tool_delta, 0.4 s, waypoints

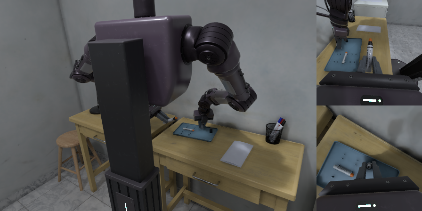R 230 627 1202, -1 91 42, 100 0 2, 18. L 13 532 1111, 75 53 -40, -51 6 -86, 17. Base. Camera 656, -3 37 93, 100 7 0

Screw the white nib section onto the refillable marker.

R510495467502504498482 L500500500500500500483 B500500500
